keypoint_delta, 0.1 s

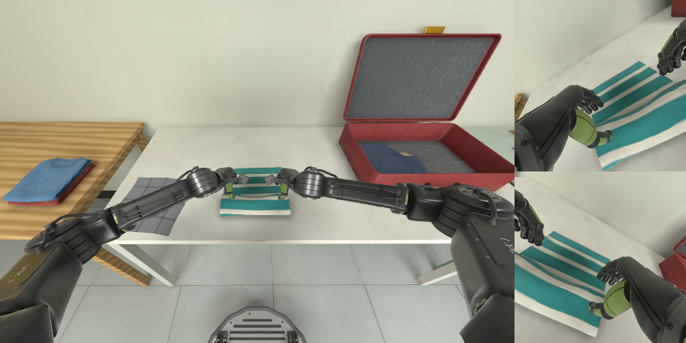R 84 538 423, -21 97 9, 1 -10 100, 50, tips 14 15 124, 21 79 126, 4 80 125, -13 80 122, -28 82 110. L -88 536 426, 19 98 9, -1 9 -100, 50, tips 14 -14 124, 21 -79 125, 4 -80 125, -13 -79 121, -28 -82 110. Base. Head 0 46. Camera 625, 0 72 69, 100 0 0

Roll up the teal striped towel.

R500497462500506526500486534t501497500i500504500m500503500r500503500l500502500 L499498461502504526502484535t501503500i500497500m500497500r500496500l501496500 E500500
